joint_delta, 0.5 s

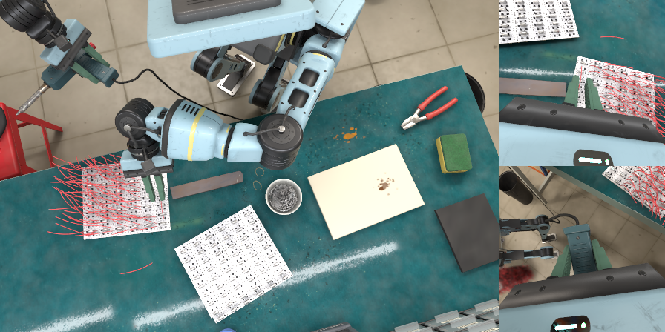R joints 146 60 -74 113 -54 82 -31, 486 -186 106, 0 58 -82, 100 1 0, 37. L joints 149 12 -93 87 62 -106 105, 670 90 51, 55 43 -71, 61 -79 -1, 13. Torso joints 127. Camera 688 361 1050, -19 -11 -98, -50 86 0

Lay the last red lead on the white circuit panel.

R503499501499500502501490 L532548513492518590336503 T499
